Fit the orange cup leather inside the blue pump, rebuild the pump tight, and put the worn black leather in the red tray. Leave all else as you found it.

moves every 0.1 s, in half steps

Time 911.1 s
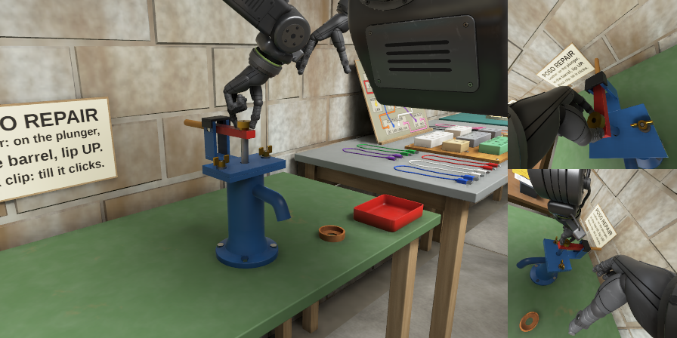C516 R538509468500600500401500514081t513490603i518589604m503590605r489590602l476588586e634473467 L494534445500600501593500462012t512478604i513443605m506463554r492466549l482467544e468450392

Lt499500500i501500500m500500501r500500501l500500501e529474512
Lt499501500i501499500
L498498496500502500500i501498500
L499498498500528500500t500501500i500498500
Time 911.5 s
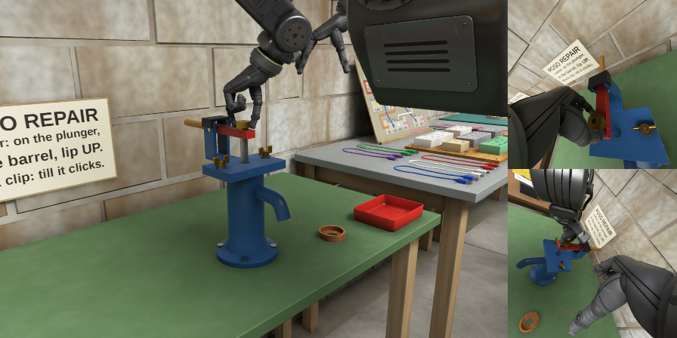C516 R537509467500600500401500514081t513490603i518589604m503590605r489590602l476588586e635473467 L494534445500600501594501467016t511480605i513441605m506463555r492466550l482467545e472447393

L499498498500572500500t500502500i500497500e467486462
L498498496499610498500t500505500i499497500m500500503r500500502l500500501
L500498494499632498500t501505500i499497500m500500505r500500503l500500503e407528411
L500498494500640500500m500500505r500500503e395554398
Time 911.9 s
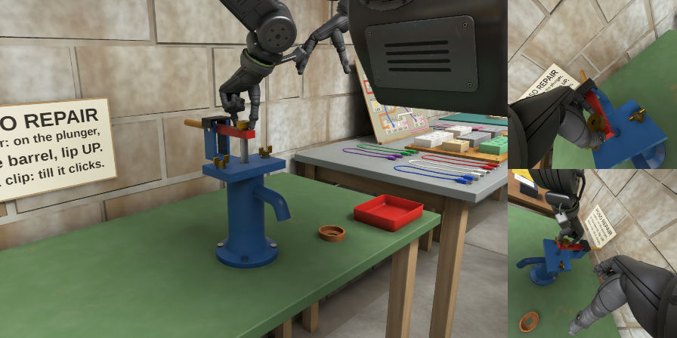C516 R537509468500600500401500514081t513490603i518589604m503590605r489590602l476588586e635473467 L494533445501600499565499424021t511484605i513438605m506463557r492466551l482467546e463446384

L498500494502642499500t501501500i500499500m500500504r500500503l500500503e404564397
L497500497503632501500m500500503l501501502e430552414
L498498496504612498500r500500502l500500501
L501498497504596498500l500500501
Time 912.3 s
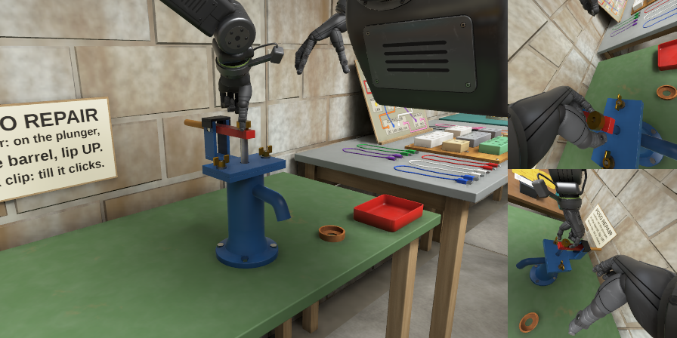C516 R537509467500600500401500514081t513490603i518589604m503590605r489590602l476588586e635473467 L493534444500600498493498400023t512485605i513437605m506463562r492466554l482467549e450454370

L500496500502586499500e503480492
L499496503502580499500
L500496504504578498500
L500498500504580498500
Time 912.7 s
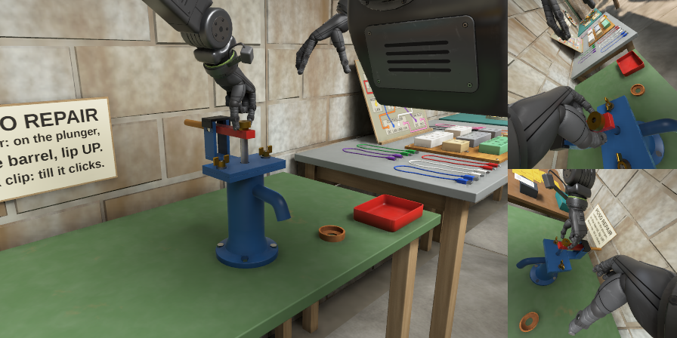C516 R537509467500600500401500514081t513490603i518589604m503590605r489590602l476588586e635473467 L494534445499600499447499415023t512485605i513437605m506463562r492466555l482467550e449455368

L498498496501592497500
L500498496499612498500e497596529
L503498497499630498500
L506498498501640497500e538556582
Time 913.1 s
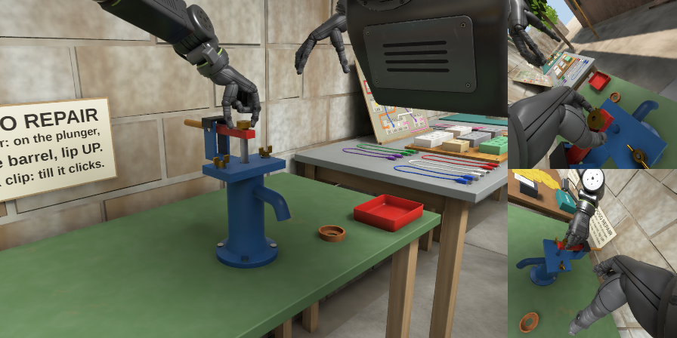C516 R537509467500600500401500514081t513490603i518589604m503590605r489590602l476588586e635473467 L493534445499600499408498461023t512485605i513437605m506463562r492466555l482467550e447471371

L506498498503618497500t501494500i500505500
L504498498501574497500
Li500505500
L500498496500508500500t500498499i500502499
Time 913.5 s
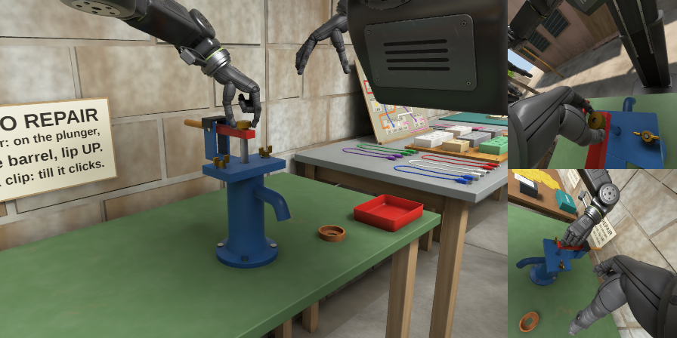C516 R537509468500600500401500514081t513490603i518589604m503590605r489590602l476588586e635473467 L494533445501600500401501511017t513481605i513440605m506463562r492466555l482467550e452475381

Lt500493498i501508498m500500499r500500499l501500499
L498500496500498500500t501486496i502514496m500500497r500500497l501500498
L498500496501472502500t502484496i502516496
L498500496499428503500m500500497l501500498e473484455
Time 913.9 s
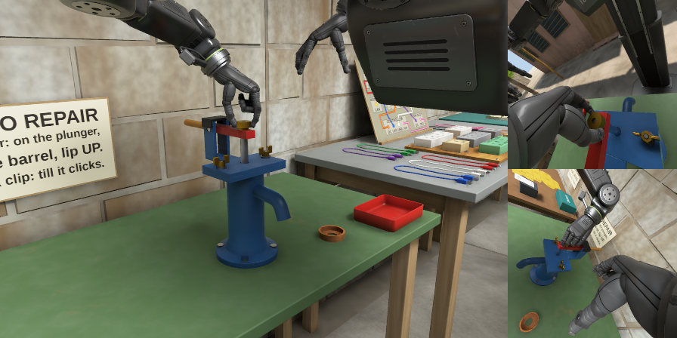C516 R537509467500600500401500514081t513490603i518589604m503590605r489590602l476588586e635473467 L494534445501600500401501512013t512478604i513442605m506463560r492466553l482467548e452475380

L498498496501390502500t502484496i502517496m500500497r500500498l500500498e464466433
L498498496500368500500r500500498
L498498496502372499500i502517495m500500497r500500498l500500498e484424446
L501498497503392497500
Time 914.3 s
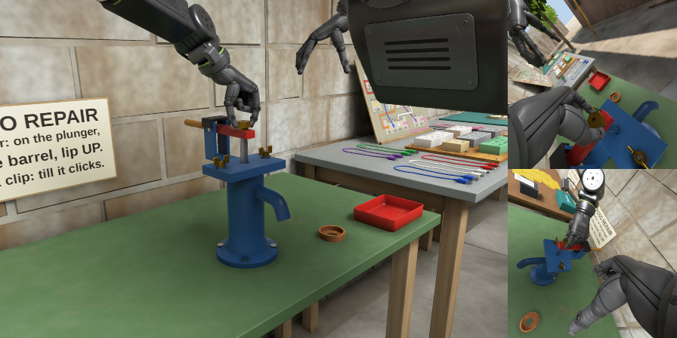C516 R537509467500600500401500514081t513490603i518589604m503590605r489590602l476588586e635473467 L493534445498600499417498444013t513478604i512442605m506463556r492466551l482467546e447467369

L502498499503410497500i503517495m500500498r500500498l500499498
L501498497502422499500
L502500495500424500500m500499498r500499498e530428516
L504500494499422498500e503492501
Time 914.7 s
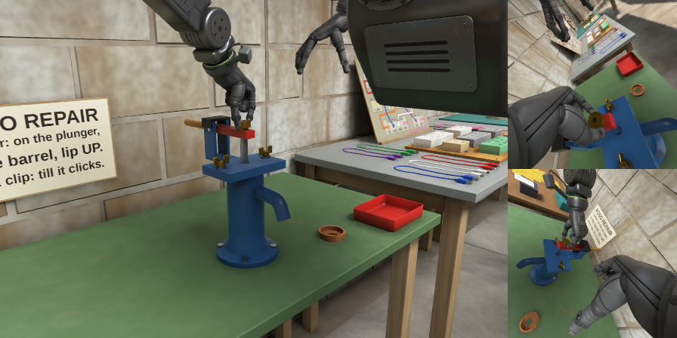C516 R537509467500600500401500514081t513490603i518589604m503590605r489590602l476588586e634473467 L493534445499600499455499411013t514478604i513442605m506463554r492466549l482466544e451451369

L501500497501418497500
L497498499504408498500
L497498499503390501500r499499499l500499499
L500498500503372501500e527522565
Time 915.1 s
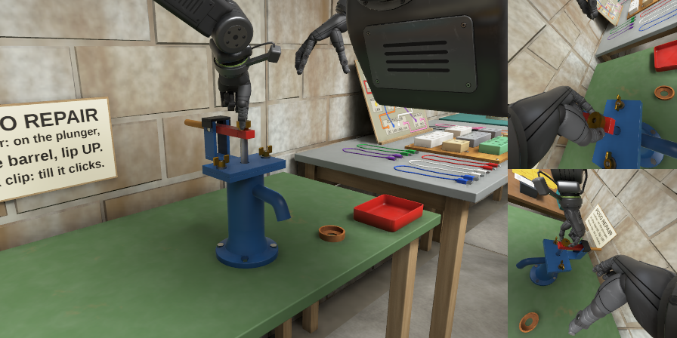C516 R537509467500600500401500514081t513490603i518589604m503590605r489590602l476588586e635473467 L493533445501600499505499400013t513478604i513442605m506462553r492465548l482466544e449457370

L502498499503362501500e552498589
R502500499 L502498499501358502500e582462605
L502500499501356502500e615434611
L501498497499374503500e622430597
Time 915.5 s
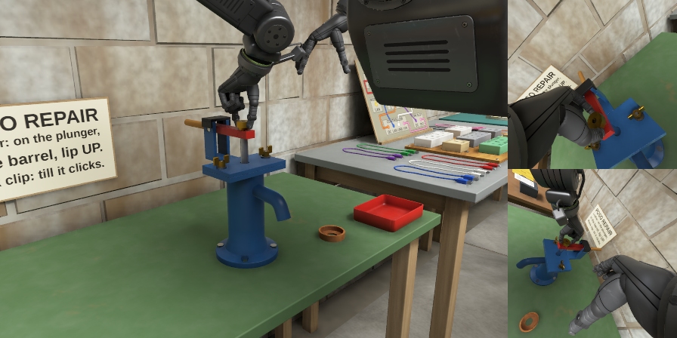C516 R537509467500600500401500514081t513490603i518589604m503590605r489590602l476588586e634473467 L494533445502600500576499435013t513478604i513443605m506462553r491465547l482465543e461453386

L501498497500416504500
L499498498
hold
L498498496500496500500
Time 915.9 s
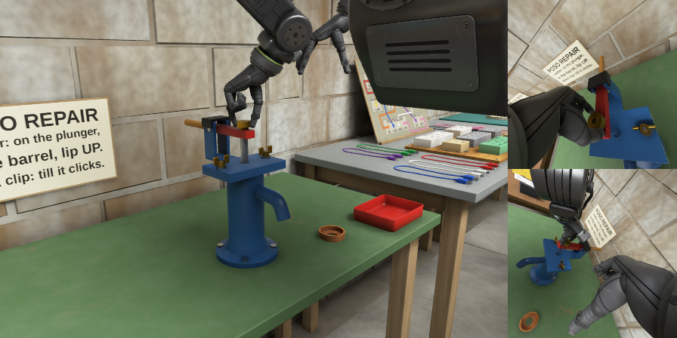C516 R537509468500600500401500514081t513490603i518589604m503590605r489590602l476588586e634473467 L494533445500600500594500466013t512478604i513443605m506462553r491465547l482465543e471447393

hold
hold
Lt502486496i501514496r500499500e507492501
Lt501494499i500506499
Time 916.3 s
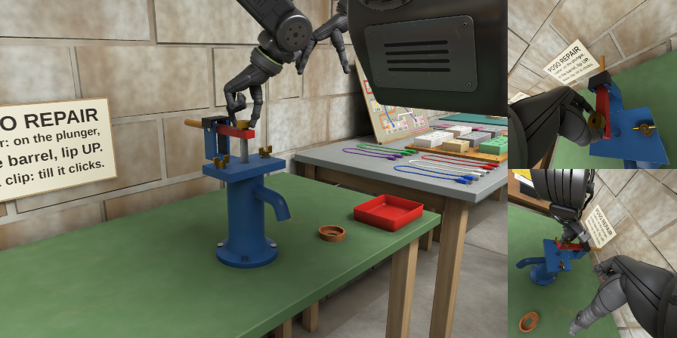C516 R537509468500600500401500514081t513490603i518589604m503590605r489590602l476588586e635473467 L494533445500600500594500467014t513478604i513442605m506462553r491465547l482465543e472446393

L499498498500502500500t500501500i501500500r500501500e509488501
L499500498500510500500t500501500i501499500r500501500e504492498
L498500496500548500500t500501500i501498500e482488477
L498500496500592500500t500501500i500498500
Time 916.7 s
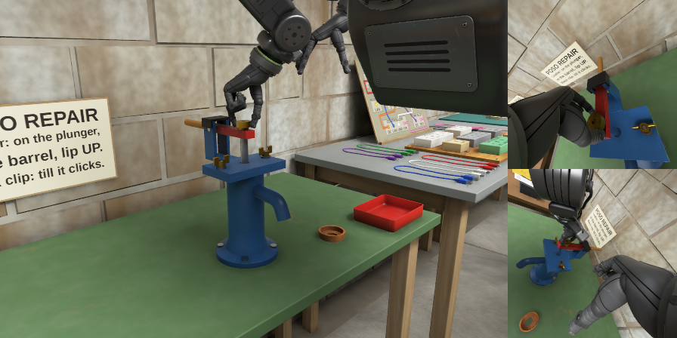C516 R537509468500600500401500514081t513490603i518589604m503590605r489590602l476588586e635473467 L494533445500600500591500459017t512481604i513441605m506462553r491465547l482465543e472444392

L498498496499624498500t500504500i500496500e409522421
L500498494499636498500i500498500e385556400
L498498494502640499500t500504500m500500501r500500501l500500501e389568392
L496500495502640499500t500502500i499499500m500501504r500501503l500500502e414562401
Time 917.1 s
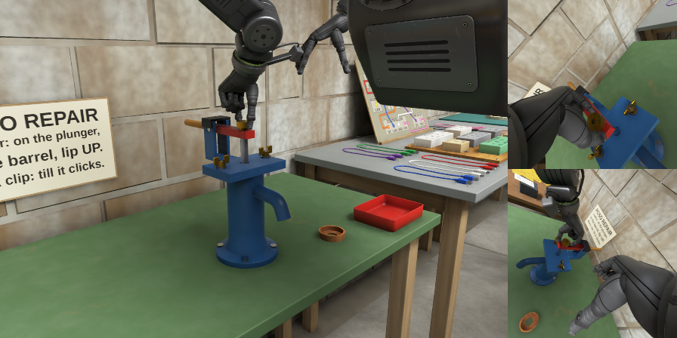C516 R537509467500600500401500514081t513490603i518589604m503590605r489590602l476588586e634473467 L494533445501600498548498412021t512484604i513438605m506462553r491465547l482465543e456450378

L497500497503626501500m500502506l500501502e440546423
L499498498504610498500m500501506r500501506l501502504
L500496500504598498500i500499500m500500505l500501503e494492481
L499496503504590498500l500500503e494508492
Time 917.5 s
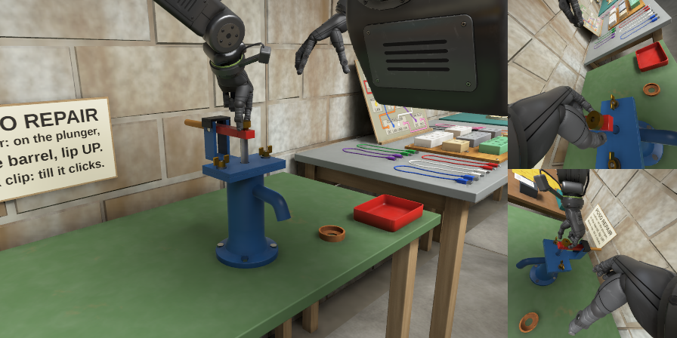C516 R537509467500600500401500514081t513490603i518589604m503590605r489590602l476588586e635473467 L494534444499600498471498404022t512485604i513437605m506464560r492467553l482467547e450454368

L499496503504584498500l500500501
L498496501504584498500r500500501l500500501
L499498498501594497500l500500501
L500498496501614497500m500500501e498596531
